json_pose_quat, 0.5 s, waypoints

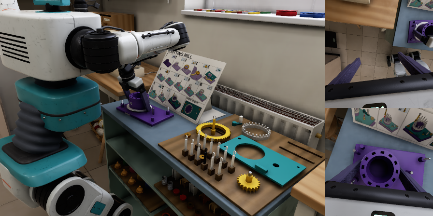R 451 9 753, 36 -4 -93, -11 -99 0, 119. L 398 324 1007, 0 0 -100, 0 -100 0, 128. Base. Camera -358 -750 1236, 73 55 -41, 61 -79 1
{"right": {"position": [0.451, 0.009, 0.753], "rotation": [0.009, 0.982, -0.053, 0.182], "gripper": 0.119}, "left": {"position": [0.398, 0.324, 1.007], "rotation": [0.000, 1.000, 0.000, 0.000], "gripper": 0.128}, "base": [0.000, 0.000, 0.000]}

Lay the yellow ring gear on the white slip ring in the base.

{"right": {"position": [0.451, 0.009, 0.761], "rotation": [0.010, 0.982, -0.052, 0.179], "gripper": 0.128}, "left": {"position": [0.399, 0.324, 1.007]}}
